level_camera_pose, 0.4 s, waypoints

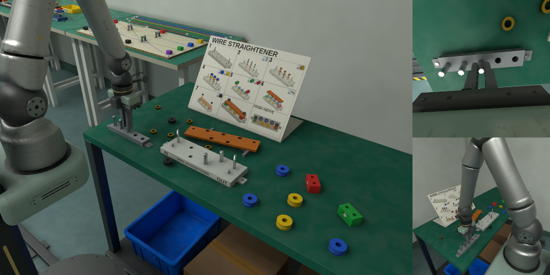R -268 578 988, 0 100 0, 78 0 -62, 11. Base. Camera 627, 1 54 84, 100 -1 0
R433644497500600500578500438011 B500500500

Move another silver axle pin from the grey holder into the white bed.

R435636496500600500579500438000
